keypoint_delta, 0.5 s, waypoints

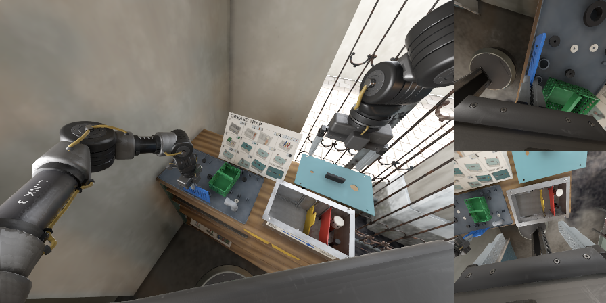R 301 337 279, 0 100 0, 89 0 -45, 110. L -162 674 380, 0 100 1, 45 -1 89, 3. Base. Camera 798, 0 74 67, 100 0 0

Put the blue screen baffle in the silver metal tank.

R500500499 L502327481498501496502501504 B500500500
